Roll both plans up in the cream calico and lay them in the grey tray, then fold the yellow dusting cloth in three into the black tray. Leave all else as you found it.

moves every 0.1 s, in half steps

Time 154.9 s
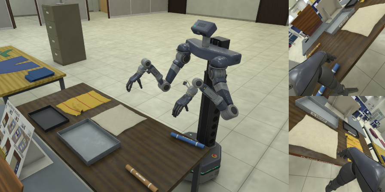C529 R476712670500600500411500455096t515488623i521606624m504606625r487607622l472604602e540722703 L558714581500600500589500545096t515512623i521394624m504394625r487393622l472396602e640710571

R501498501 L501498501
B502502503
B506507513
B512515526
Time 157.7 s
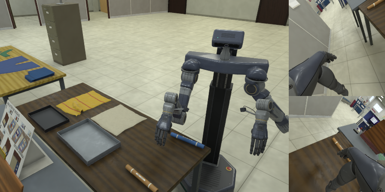C529 R526712508500600500459500409096t515488623i521606624m504606625r487607622l472604602e555722575 L646714491500600500541500591096t515512623i521394624m504394625r487393622l472396602e716710535

R471504484494506500500t500511501i500489501m500488500r500488500l500491504 L463502526501504501500t500489501i500511501m500512500r500512500l500509504
R455506475492510500500t500512501i500489501m500488500r500488500 L441504538502506504500t500488501i500511501m500512500r500512500
R444506470490512499500t500512500i500489500m500488500r500489500 L424506547503508506500t500488500i500511500m500512500r500512500
R439506466489514500500t500511500i500489500m500488500r500488500l501492503 L416506553503508506500t500489500i500511500m500512500r500512500l501508503e450500457
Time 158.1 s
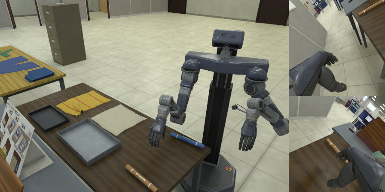C529 R516714502500600494452495412074t515502624i521591626m504592625r488592622l472595606e553720574 L632716500497600502545499589074t515498624i521409626m504409625r488408622l472405606e709712530

R438508464486514501500t500504500i500498500m500498500r500494500l501494503 L413506556503508506500t500496500i500502500m500502500r500506500l501506503e444496454
R436508463486514501500t501520499i500490500m500494500r500494500l500492502 L415504555503508506500t501480499i500510500m500506500r500506500l500508502e436498455
R436508463487514502500t500504500i500496500l500495501 L415506555503508506500t500496500i500504500l500505501e432502459
R436506463487514502500 L415506555502510507500e426500468
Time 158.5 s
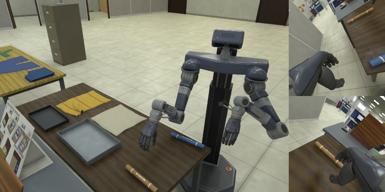C529 R502716493499599485444487419054t515514624i521583626m504584625r488584622l472586609e550718572 L613717511493600505551499586054t516486624i521417626m504416625r488416622l472414609e695711520

R438506464487514499500 L415506555503510508500e424500473
R438506464486514501500 L415506555505508507500e421498476
R436508463487514502500 L415506555503508506500e419496482
R438510462487514502500 L416508553503508506500e422496491
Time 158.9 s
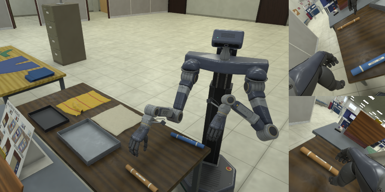C529 R489717485497597478436481425058t515511624i521583626m504584625r488584622l472586609e547713569 L596718522490599507556500583058t515489624i521417626m504416625r488416622l472414609e677710515

R440516464487514502500 L419516553505510507500e432500497
R452538472490510502500 L434536542503508506500
R467556480493508502500 L456556530502504504500
R485556489 L478556518
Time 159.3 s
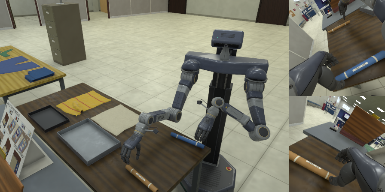C529 R478727478495596471431476432058t515511624i521583626m504584625r488584622l472586609e544711568 L581728531487599510560499580058t515489624i521417626m504416625r488416622l472414609e667712517

R499542499497502500500 L496544507500502503500
R503522503 L501524501
hold
hold
hold
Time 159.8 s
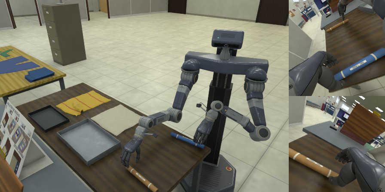C529 R478731478495595470430475433058t515511624i521583626m504584625r488584622l472586609e545713569 L580732532486598510561500580058t515489624i521417626m504416625r488416622l472414609e670715520

hold
L504498501
R504496501
L504498501
R503496503
hold
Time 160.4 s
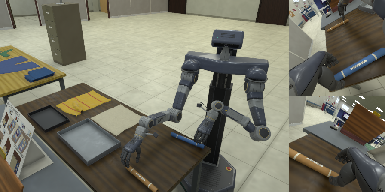C529 R478731478495595470430475433058t515511624i521583626m504584625r488584622l472586609e545713569 L581732531486598510561500580058t515489624i521417626m504416625r488416622l472414609e670715520

hold
R501512501 L502514504e507500501
R503528503 L502532504500498500500
R503538503 L503542503
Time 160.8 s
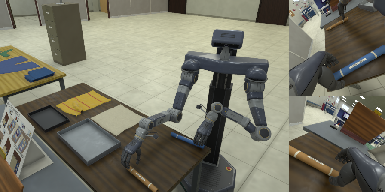C529 R478735478495595470430475433058t515511624i521583626m504584625r488584622l472586609e546713570 L581737532486599510560500580058t515489624i521417626m504416625r488416622l472414609e671716521

R504540501500498500500 L504546504
R504536501 L503540503
R503530503 L501532501
R501524501 L501526501
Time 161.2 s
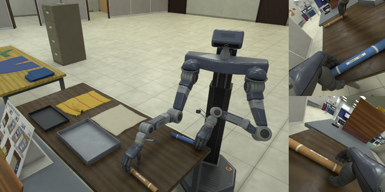C529 R478743478495595470431475432058t515511624i521583626m504584625r488584622l472586609e547715571 L581745532486598510560500580058t515489624i521417626m504417625r488416622l472414609e675720525

R501520501 L501522501e509502502
L503516503
R501514501
hold
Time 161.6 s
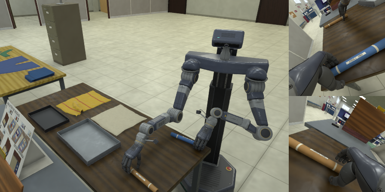C529 R478743478495595470431475432058t515511624i521583626m504584625r488584622l472586609e547715571 L581745532485598508560502580058t515489624i521417626m505417624r488416621l472414609e676720525

hold
R501506501t500503500i500496500m500496500r500496500l500496500 L503504503t500497500i500504500m499503502r500504500l500504500
R501502501t500504500m500495500r500495500l500495500 L503494503t500496500m499504502r500505500l500505500
R501500499i500496500m500495500r500495500l500495500 L501494501i500504500m499504501r500505500l500505500
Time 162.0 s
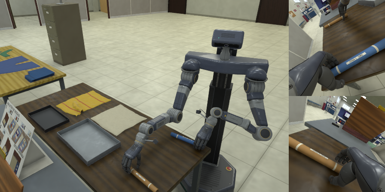C529 R478743478495595471431476432052t516513624i521580626m504580625r488580622l472582609e546715571 L581745532486599509560501580052t515487624i521420626m504419626r488420621l472418609e676720524

Rt499504500i500495500m500495500r500495500l500496500 Lt500496500i500505500m500505500r500505500l500505500
R503498503t500504500i500495500m500495500r500495500l500495500 Lt500496500i500505500m500506500r500505500l500505500
Rt500504500i500494500m500495500r500495500l500495500 Lt500496500i500506500r500505500l500505500
R501498501500500500500t500504500i500494500m500495500r500495500l500495500 Lt500496500i500506500m500506500r500505500l500505500
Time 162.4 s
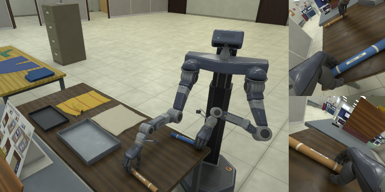C529 R478744478495595471431476432043t515517624i521574626m504574625r488575622l472576609e547715571 L581745532486599510560500580043t515483624i521426626m504425626r488425621l472424609e676720524

Rt500504500i500494500m500495500r500495500l500495500 Lt500496500i500506500m500506500r500505500l500505500
Rt500504500i500494500m500495500r500495500l500495500 Lt500496500i500506500m500506500r500505500l500505500
Rt500504500i500493500m500495500r500495500l500495500 Lt500495500i500507500m500506500r500505500l500505500
Rt500504500i500493500m500495500r500495500l500495500 Lt500495500i500507500m500506500r500505500l500505500
